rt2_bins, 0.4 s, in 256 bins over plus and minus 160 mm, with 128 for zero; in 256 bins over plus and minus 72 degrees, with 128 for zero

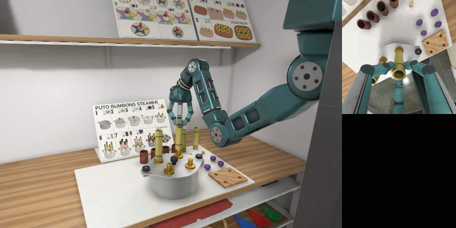R 493 273 266, -1 1 -100, -60 -80 0, 23, tips 0 -20 152, 17 10 152, -18 10 151. Base. Camera -419 351 573, 96 -4 -28, -4 -100 2

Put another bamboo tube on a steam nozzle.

0 128 128 112 128 128 128 240 128 128 128 128 128 128 128 128 128 128 128 128
